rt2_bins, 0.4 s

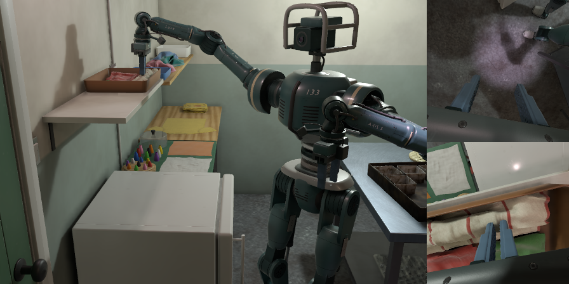R 402 -596 499, 4 -4 -100, 70 72 0, 9. L 368 310 294, 0 -1 -100, -100 -8 0, 56. Base. Camera 1318 919 773, -62 -72 -32, -76 65 0

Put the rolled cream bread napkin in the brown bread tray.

0 128 128 128 128 128 128 242 128 128 128 128 128 128 125 128 128 128
